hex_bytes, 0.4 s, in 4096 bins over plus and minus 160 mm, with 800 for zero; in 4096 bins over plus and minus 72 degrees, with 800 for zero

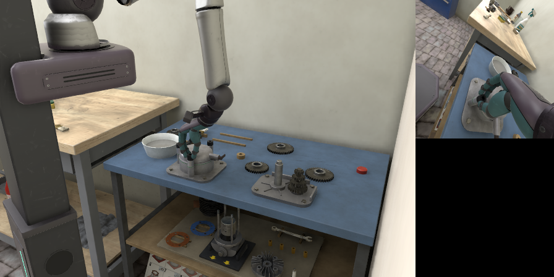R -62 483 1040, 0 100 1, -73 0 68, 13, tips 15 33 124, 25 60 125, 7 62 125, -10 40 61, -21 40 55. Base. Camera 572, -1 38 92, 100 1 0

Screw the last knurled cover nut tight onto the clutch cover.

7F78097FD7FB80BCD2FFF7DE75886F80684982680584783280280D7CE7FA7FD7EF800800800
